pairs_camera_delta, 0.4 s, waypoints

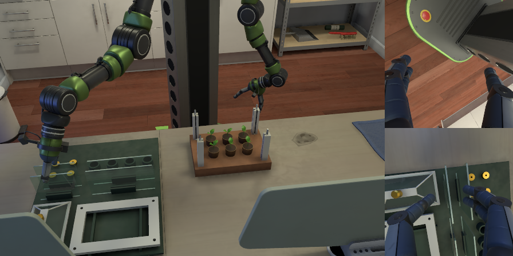R -432 124 1051, -33 66 67, -7 -73 68, 49, tips 0 -34 145, 12 33 146, -12 33 146. L 296 -134 1866, -29 65 70, -87 -48 9, 126, tips 0 75 145, 12 -74 147, -12 -74 147. Base. Camera 1640, -3 -78 -63

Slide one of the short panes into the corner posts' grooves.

R: position x=+0 y=+0 z=+0 grip=-31 thumb thumb_x=+0 thumb_y=+15 thumb_z=+0 index index_x=+0 index_y=-15 index_z=+0 middle middle_x=+0 middle_y=-13 middle_z=+0 | L: position x=+1 y=+0 z=+0 rotation rx=+0.1 ry=+0.2 rz=-0.3 | base forward=+0 left=+0 turn_left=+0.0
